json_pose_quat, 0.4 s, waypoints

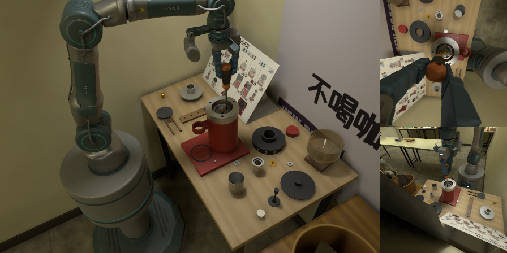R 507 -64 378, 0 1 -100, -100 7 0, 31. Base. Camera 206 -814 980, 15 67 -73, 94 -32 -10
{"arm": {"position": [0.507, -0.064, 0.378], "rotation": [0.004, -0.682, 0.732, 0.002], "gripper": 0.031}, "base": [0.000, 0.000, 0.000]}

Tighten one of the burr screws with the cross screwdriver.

{"arm": {"position": [0.521, -0.055, 0.377], "rotation": [0.008, -0.248, 0.969, -0.001], "gripper": 0.021}}
